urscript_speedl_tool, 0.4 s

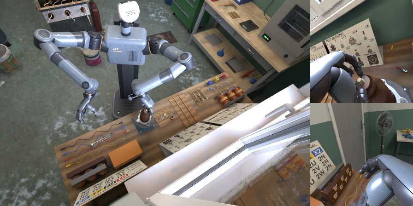R -295 1019 399, 36 76 -54, -84 0 -55, 72, tips 17 2 124, 28 91 125, 6 91 124, -13 40 66. L 75 1091 510, -1 99 -11, -86 5 51, 15, tips 17 -24 108, 26 -67 109, 6 -44 68, -13 -42 60. Base. Camera 1344, 11 88 46, 99 -12 0

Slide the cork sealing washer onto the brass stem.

speedl(in_tool([0.000, 0.000, 0.000, 0.00, 0.00, 0.00]), a=5) # right
rq_move(64) # right
set_thumb([0.000, 0.000, 0.000]) # right
set_index([0.000, 0.000, 0.000]) # right
set_middle([0.000, 0.000, 0.000]) # right
set_ring([0.000, 0.000, 0.000]) # right
speedl(in_tool([0.000, 0.000, 0.000, 0.00, 0.00, 0.00]), a=5) # left
rq_move(192) # left
set_thumb([-0.001, 0.016, -0.001]) # left
set_index([0.000, -0.017, 0.000]) # left
set_middle([0.000, 0.000, 0.000]) # left
set_ring([0.000, 0.000, 0.000]) # left
set_base([0.000, 0.000, 0.000])
